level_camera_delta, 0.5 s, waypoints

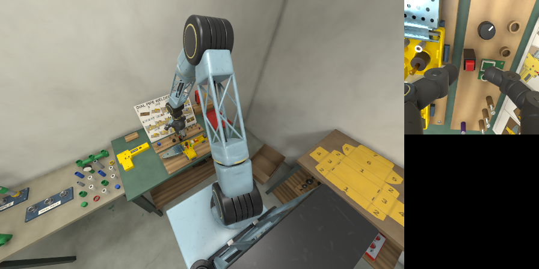R -172 796 661, -4 100 6, -65 -7 76, 32, tips 0 -29 176, 30 125 157, 0 27 178, -30 124 157. Base. Camera 876, 0 77 63, 100 0 0

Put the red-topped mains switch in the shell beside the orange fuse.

R501525499500498500490t500503500i500499501m500495498r500500501 B500500500
